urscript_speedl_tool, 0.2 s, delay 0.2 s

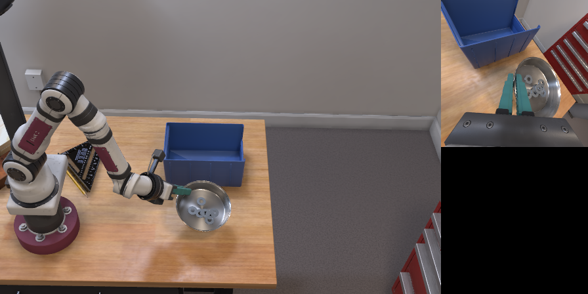R -61 1196 911, 53 71 47, 79 -21 -57, 6. Camera 1316, 2 74 67, 100 -3 0

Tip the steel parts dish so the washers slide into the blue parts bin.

speedl(in_tool([0.072, -0.021, -0.009, 0.03, -0.01, 0.05]), a=5)
rq_move(255)
